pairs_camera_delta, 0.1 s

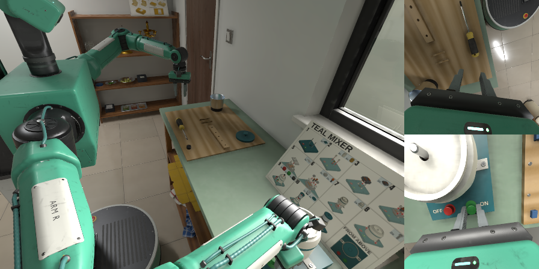R 199 339 551, 12 79 61, 36 54 -76, 22. L -121 -229 1131, -3 82 57, -99 -10 10, 40. Base. Camera 647, 3 -82 -57

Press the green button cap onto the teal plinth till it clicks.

R: position x=+0 y=-2 z=+2 grip=-8 | L: position x=+0 y=+0 z=+0 rotation rx=-0.1 ry=+0.0 rz=+0.0 | base forward=+0 left=+0 turn_left=+0.0
